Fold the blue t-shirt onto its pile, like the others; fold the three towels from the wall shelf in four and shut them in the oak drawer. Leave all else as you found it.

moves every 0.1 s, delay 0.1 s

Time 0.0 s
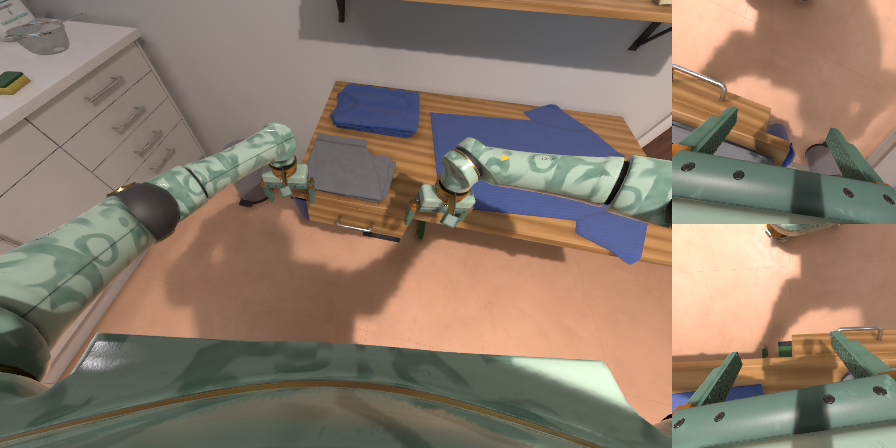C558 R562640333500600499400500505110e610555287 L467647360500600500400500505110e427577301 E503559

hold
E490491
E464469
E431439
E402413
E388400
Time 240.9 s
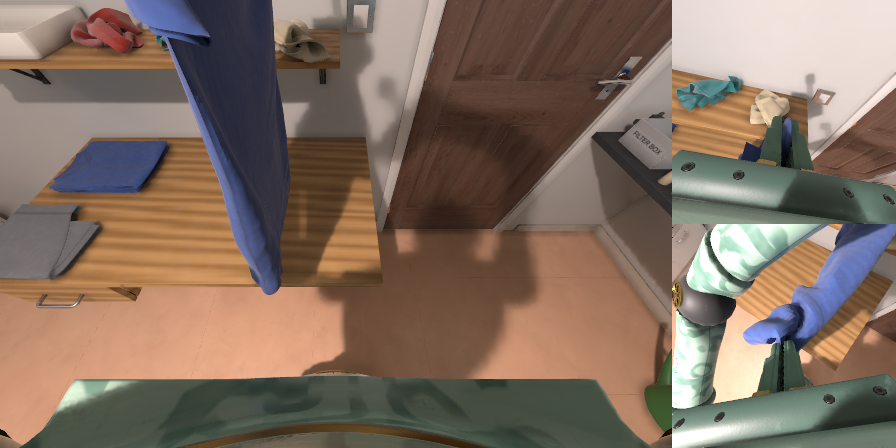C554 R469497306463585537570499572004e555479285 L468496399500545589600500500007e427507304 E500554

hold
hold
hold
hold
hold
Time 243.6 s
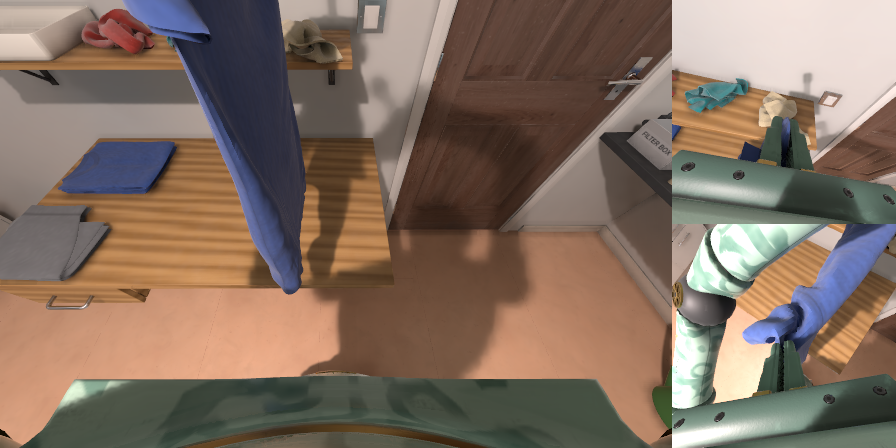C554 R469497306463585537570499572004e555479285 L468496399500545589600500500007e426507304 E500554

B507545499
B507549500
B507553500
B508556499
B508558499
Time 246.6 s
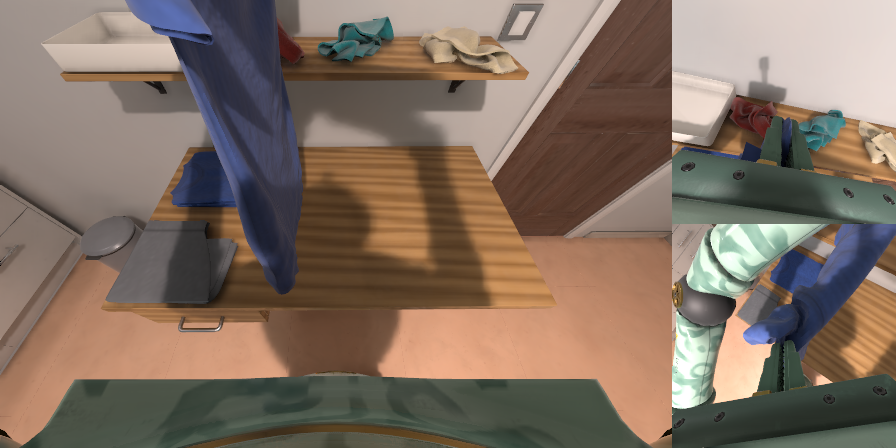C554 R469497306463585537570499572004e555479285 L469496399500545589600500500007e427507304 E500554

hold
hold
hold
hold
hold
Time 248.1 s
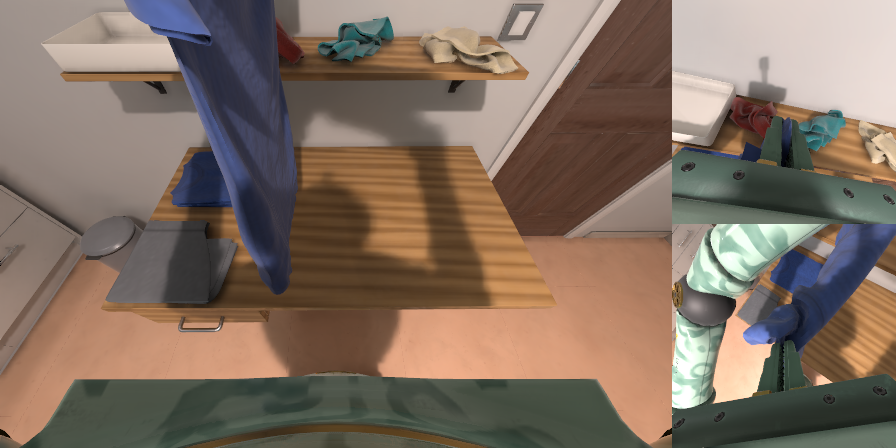C554 R469497306463585537570499572004e555479285 L468496399500545589600500500007e427507304 E500554

hold
hold
hold
hold
hold
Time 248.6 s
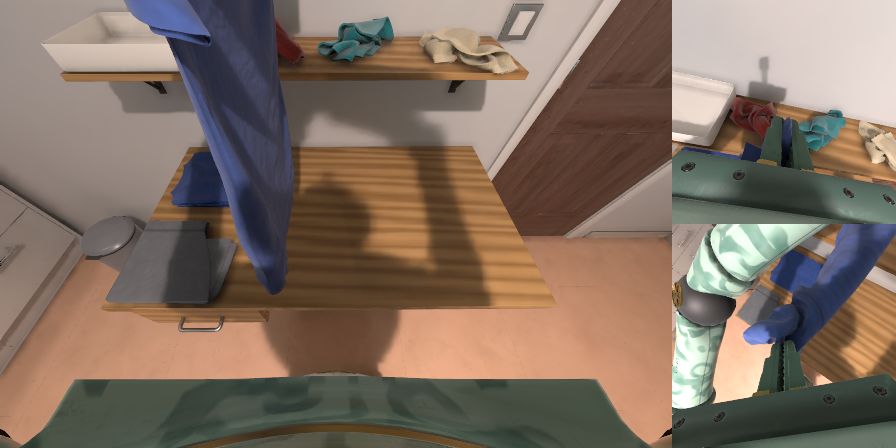C554 R469497306463585537570499572004e555479285 L468496399500545589600500500007e427507304 E500554

hold
hold
R506512500498499501500 L505513499
R511526500497499503500 L509526499
R514531502496498503500 L511531501
R514530501495498502500 L511531501
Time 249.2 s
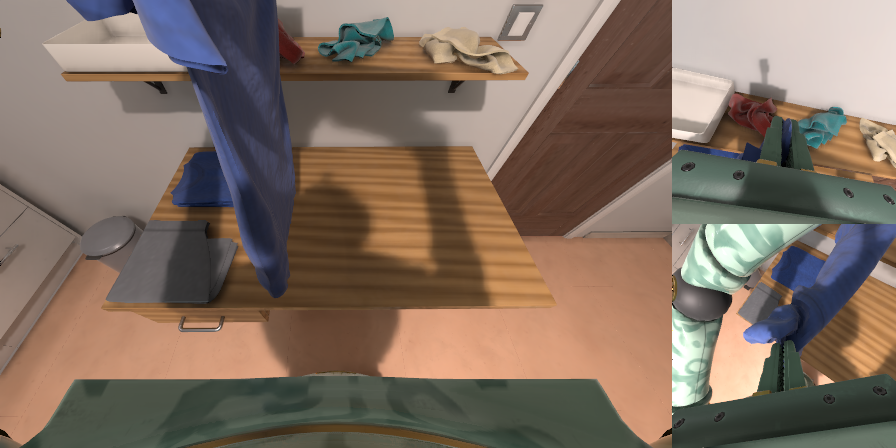C554 R471502306461585535569502572004e560483289 L470501399500545589600500500007e426510305 E500554

R513530500495498502500 L511531499
R514529499496498503500 L511529498
R520528500497499501500 L518528500499501500500
R526527500497499500500 L525527501499503500500
R528527500497499499500 L529526500499504500500
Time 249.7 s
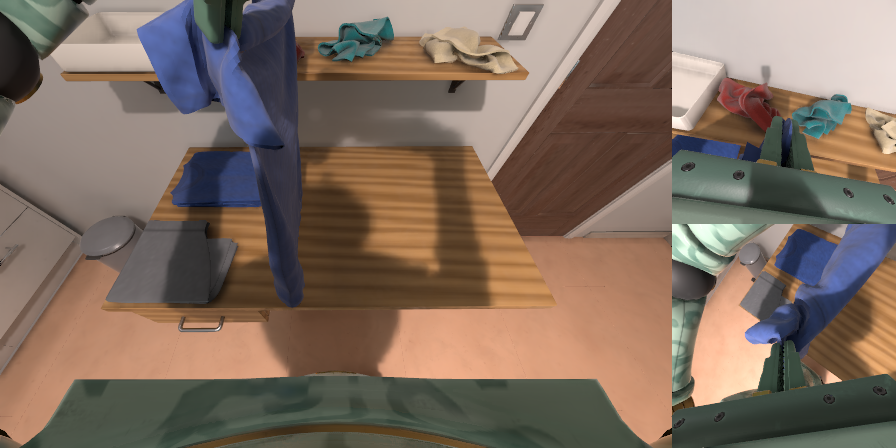C554 R479519307456585528567510574004e572494297 L477518399500546589600500500007e425519307 E500554

R528526500497499499500 L528526499499504500500
R528526500497500499500 L528526499499504500500
R528526500496500499500 L528526500499504500500
R528526500496499498500 L528527500499504500500
R527526500497499498500 L528526500499505500500
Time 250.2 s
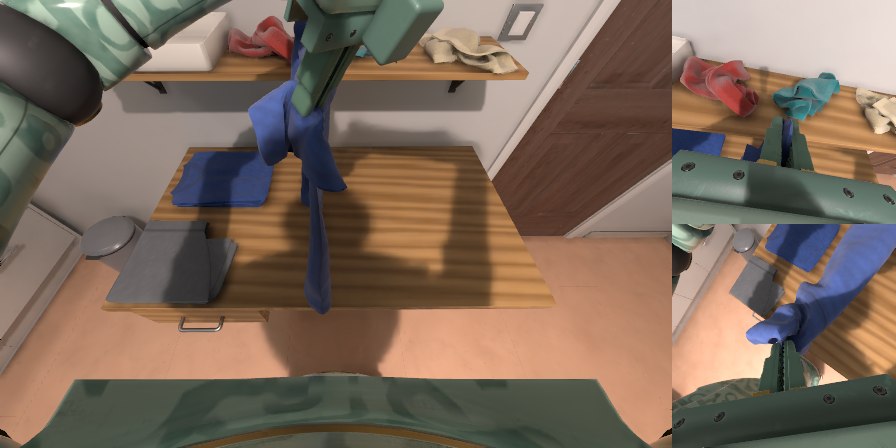C554 R495534307456587522566514574004e588506299 L493533400506548588600500493007e433525310 E500554

R527526500497499499500 L527526500499505500500
R528526500497499499500 L527525500499504500500
R528527500497500499500 L528526500499504500500
R528527500497500499500 L529526499499504500500
R528526500497499499500 L528526499499504500500
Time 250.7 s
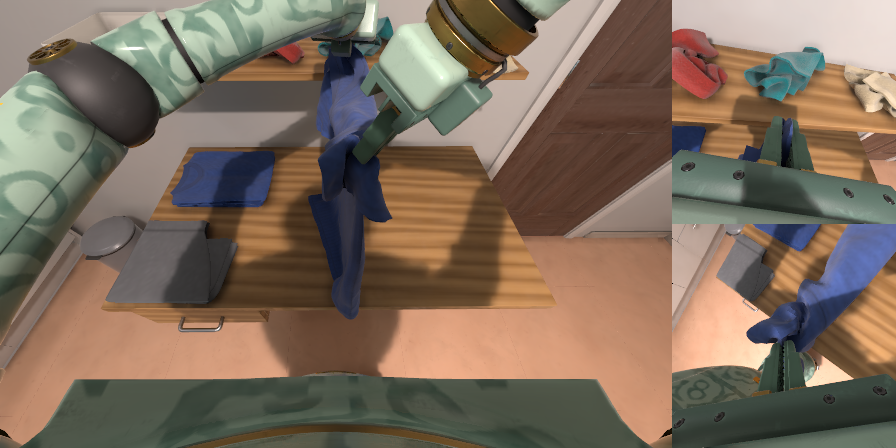C554 R510548307458589517565517574004e603517295 L508548400513550586599500485007e443532310 E500554

R528526500497499499500 L528525500499504500500
R527526500497500499500 L528525500499504500500
R527526500497499499500 L528526499499504500500
R528526500497499499500 L527526499499504500500
R528526500497500499500 L527525500499504500500
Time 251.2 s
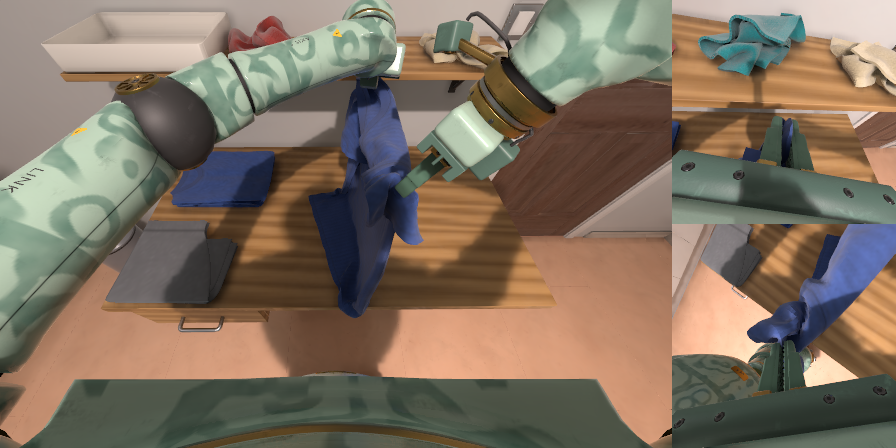C554 R525563308458590511565521574004e617528286 L523563400519552583597500478007e457539309 E500554

R528526500497500499500 L528525500499505500500
R526524500497499499500 L526523499499504500500
R516514500 L516514499
R505504499 L505504499500501500500
hold
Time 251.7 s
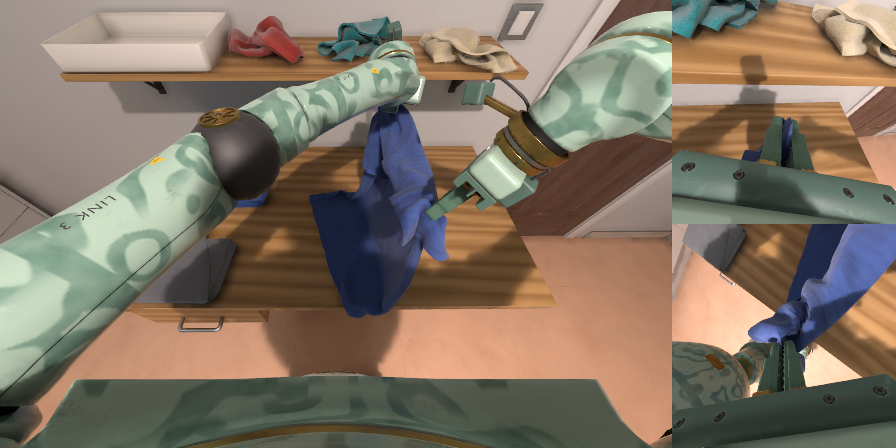C554 R538576308459591506564524573004e626535275 L536575400524554581596500471007e474543302 E500554

hold
hold
hold
R500499500 L501499500
R501499500 L502499500
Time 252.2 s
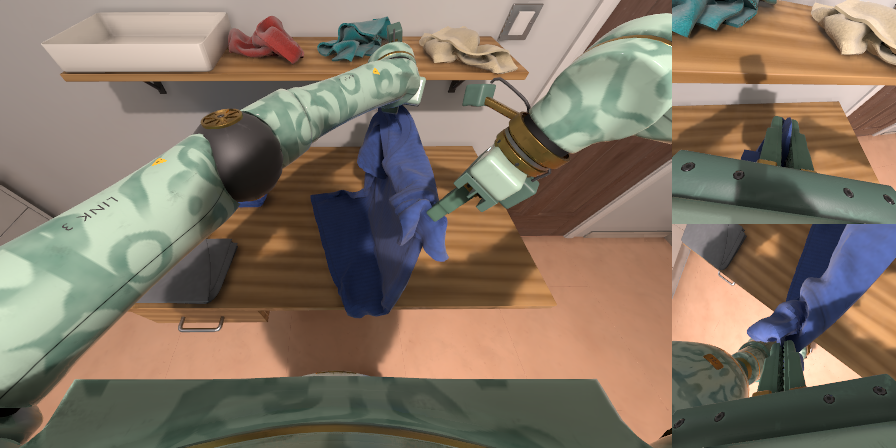C554 R538576308460591506564523573004e626535275 L536575400525554580596500471007e474543302 E500554

hold
hold
L500499500
hold
hold
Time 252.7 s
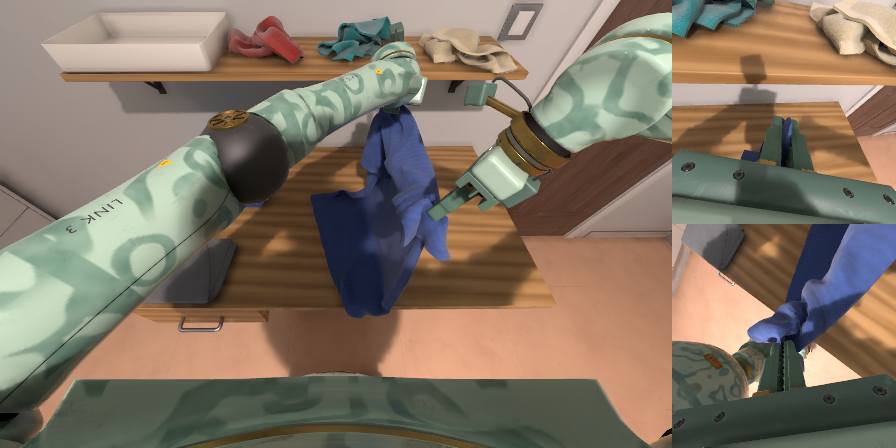C554 R539576308460591506564523573004e626535275 L537575400525554580596500471007e477543301 E500554

hold
hold
hold
hold
hold
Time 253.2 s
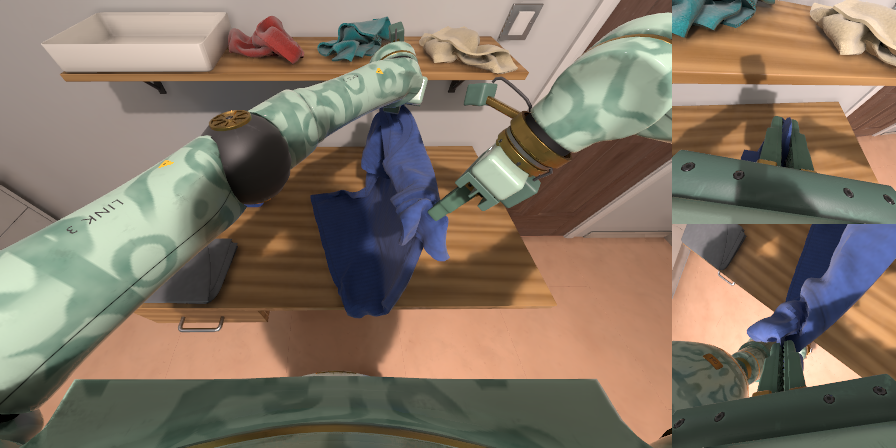C554 R539576308460591506564523573004e626535275 L537575400525554580596500471007e477543301 E500554

hold
hold
hold
hold
hold
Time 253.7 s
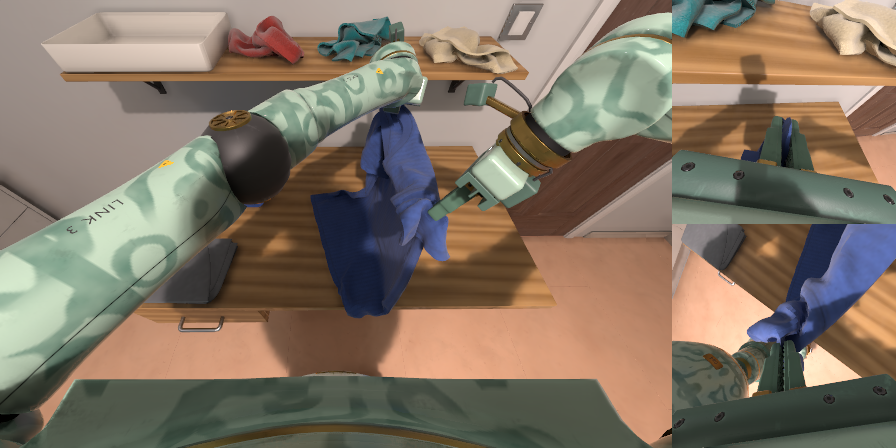C554 R539576308460591506564523573004e626535275 L537575400525554580596500471007e477543301 E500554

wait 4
R490490500501500500500 L489487499501498500500
R480480500 L477475499501497500500
R474476500501500501500 L469470500501496500500e459486516
R474477499501500501500 L470470500501496500500e466484511
R477477499502500501500 L473470499502496500500
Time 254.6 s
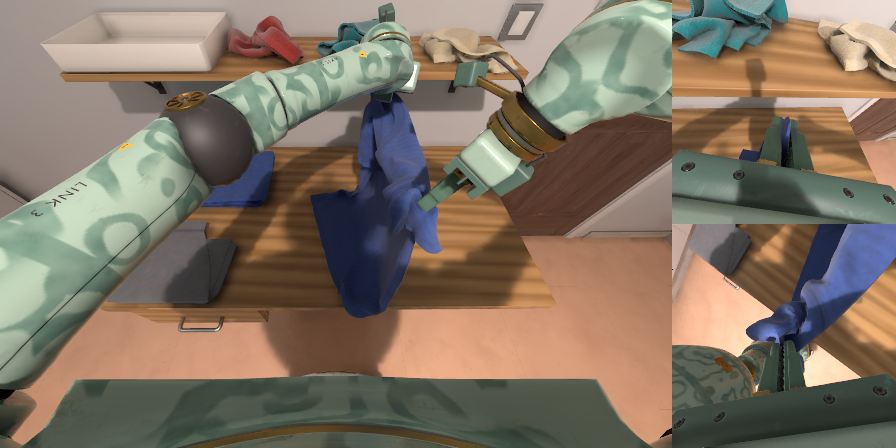C554 R532569308459591508564522573004e622532281 L530567400521553582597500475007e464540307 E500554

R477478499 L474470499502496500500
R476477499501501501500 L473469499501496500500
R475477499501501502500 L471469500501496500500
R476477499502500502500 L472469500501496500500
R477477499 L473470499501496500500
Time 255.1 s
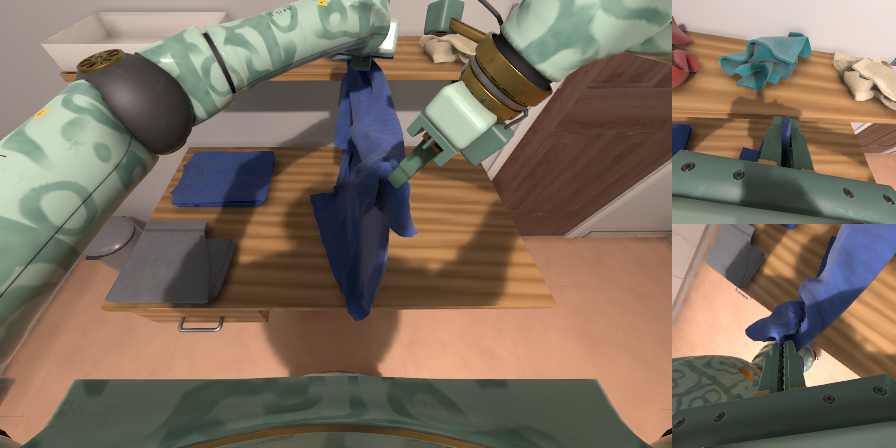C554 R519557308458590510565522573004e611525291 L515551400515551585598500482007e450533310 E500554

R476477499501500501500 L473470499502496500500
R475477499501500501500 L473470499502496500500
R476477500502500501500 L473471499501496500500
R477477500502500501500 L473470499501496500500
R477477499 L473470499501496500500
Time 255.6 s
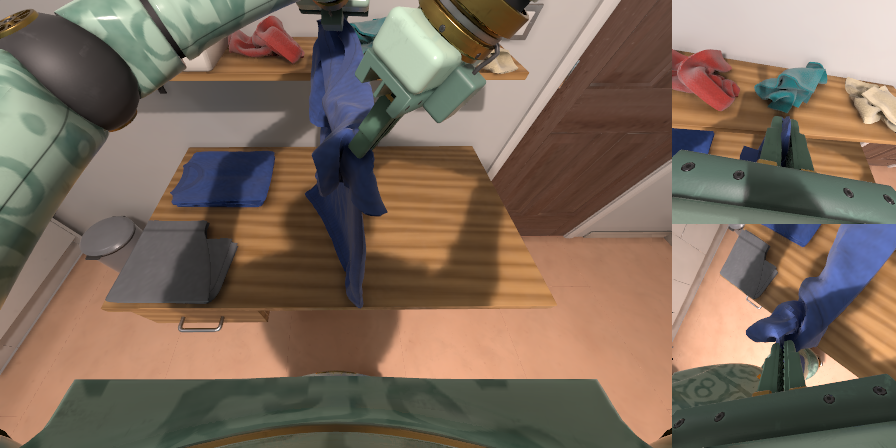C554 R506545308457589513564520574004e599516297 L500535400509549587599500489007e439526310 E500554

R476477499501500501500 L473469500502496500500
R476477499502500501500 L473470499502496500500
R476477499502501501500 L473470499501496499500e487484495
R476477499502501502500 L473470499501495499500
R476479499 L474471499502496500500
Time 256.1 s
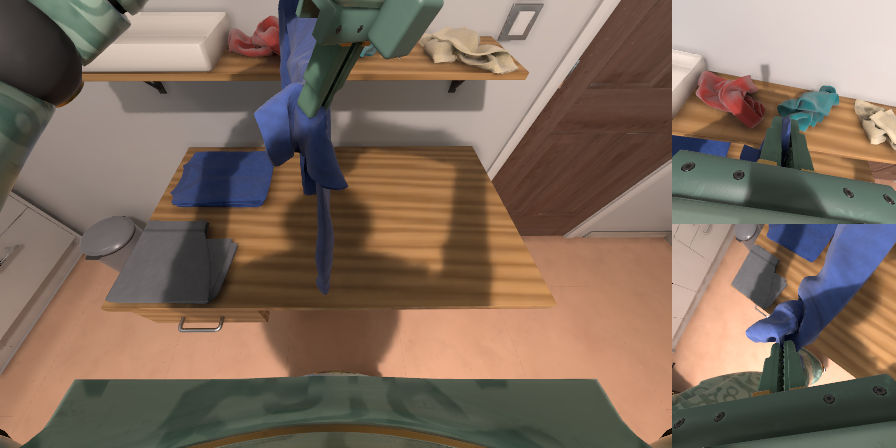C554 R493533309456589516565519574004e585507300 L485519400503547588600500496007e431518308 E500554

R473489499 L476478499
R469498499 L478485500
R468503500 L478488500500499500500
R468503499 L479488500
R468503498 L480488499
